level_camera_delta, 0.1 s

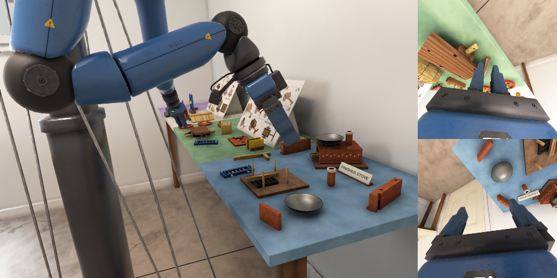R 143 150 544, 46 89 -4, 7 0 100, 94. L -166 314 1425, 21 91 35, -86 0 52, 19. Base. Camera 376, -2 27 96, 100 9 0

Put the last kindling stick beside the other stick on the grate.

R500500500 L501502502500499500500 B500500500
